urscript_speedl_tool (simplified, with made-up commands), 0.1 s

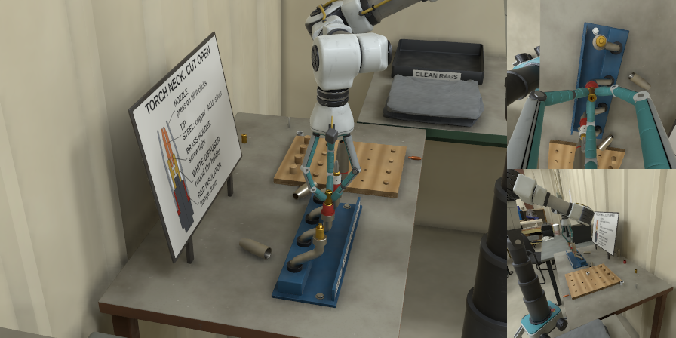R 136 699 1167, 0 100 0, -81 0 59, 12, tips 0 -11 199, 11 6 199, -11 5 199. Base. Camera 869, -1 48 88, 100 2 0

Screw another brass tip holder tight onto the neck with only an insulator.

speedl(in_tool([0.000, 0.000, 0.000, -0.03, 0.05, -2.15]), a=5)
rq_move(235)
set_thumb([0.000, 0.000, 0.000])
set_index([0.011, 0.015, 0.002])
set_middle([-0.010, 0.008, 0.004])
set_base([0.000, 0.000, 0.00])
